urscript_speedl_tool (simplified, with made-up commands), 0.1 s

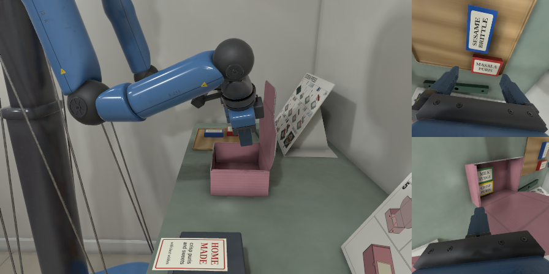R 92 219 655, 19 85 49, -2 -50 87, 0. L 104 314 1263, 21 98 -2, 8 1 100, 94. Base. Camera 401, 0 31 95, 100 1 0

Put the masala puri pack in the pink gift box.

right: speedl(in_tool([0.000, 0.000, 0.000, 0.00, 0.00, 0.00]), a=5)
right: rq_move(251)
left: speedl(in_tool([0.008, 0.023, 0.004, 0.00, 0.00, 0.00]), a=5)
left: rq_move(0)
set_base([0.000, 0.000, 0.00])
